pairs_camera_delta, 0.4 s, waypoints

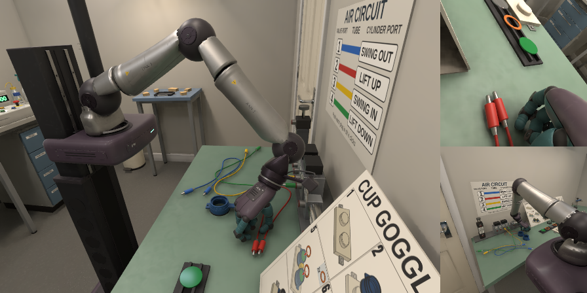R 88 226 579, 10 92 38, -90 25 -37, 14, tips 17 26 107, 17 67 107, 7 43 74, -10 40 66, -21 39 60. Base. Camera 454, -7 -90 -43

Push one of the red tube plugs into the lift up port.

position x=-24 y=+1 z=+3 rotation rx=+0.1 ry=-0.1 rz=+0.0 grip=+1 thumb thumb_x=+0 thumb_y=-1 thumb_z=+1 index index_x=+0 index_y=+0 index_z=+0 middle middle_x=+0 middle_y=+0 middle_z=+0 ring ring_x=+0 ring_y=+0 ring_z=+0 little little_x=+1 little_y=+0 little_z=-1 | base forward=+0 left=+0 turn_left=+0.0
